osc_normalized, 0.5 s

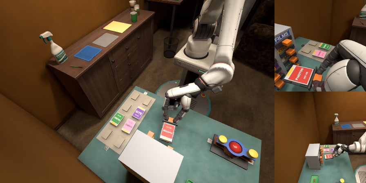R 630 117 133, 55 15 -82, 26 -97 0, 6, tips 22 47 177, 22 86 178, 10 63 90, -14 58 81, -31 59 73. Base. Camera 939 200 719, -46 -43 -78, -61 79 -7

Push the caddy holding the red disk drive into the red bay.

[0.118, 0.192, 0.391, 0.010, -0.026, 0.120, 1.00, 0.007, 0.031, -0.012, 0.007, -0.028, -0.009, 0.005, 0.008, -0.009, -0.005, 0.009, -0.005, -0.003, 0.006, -0.004, 0.000, 0.000, 0.000]
